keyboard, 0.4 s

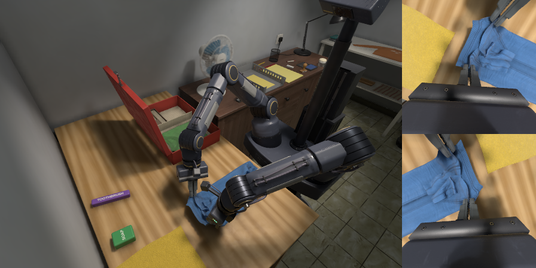R -17 730 488, 3 95 -32, -95 -7 -30, 4. L 53 731 383, -30 95 12, 54 6 84, 4. Base. Camera 802, 1 66 75, 100 -2 0

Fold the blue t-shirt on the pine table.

R> d21 r38 w16 k1 q4 j2 x3 L> d22 r37 w17 k2 e4 j2 z2
